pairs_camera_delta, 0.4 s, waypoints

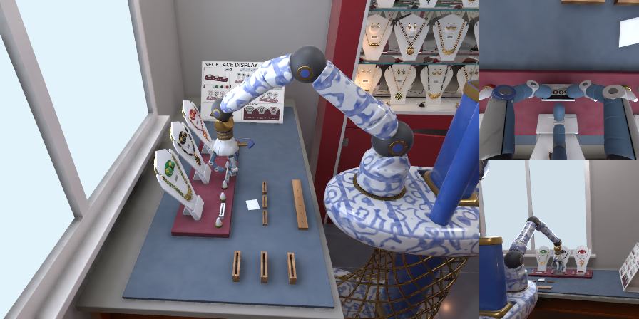R -43 45 1173, 6 84 54, -54 48 -69, 27, tips 0 -21 132, 19 11 133, -18 11 133. Base. Camera 1602, -1 -84 -55

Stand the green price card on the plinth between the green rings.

position x=+9 y=-24 z=-28 rotation rx=+0.6 ry=+12.1 rz=+7.9 grip=-1 thumb thumb_x=+0 thumb_y=+0 thumb_z=+0 index index_x=+0 index_y=+0 index_z=+0 middle middle_x=+0 middle_y=+0 middle_z=+0 | base forward=+0 left=+0 turn_left=+0.0
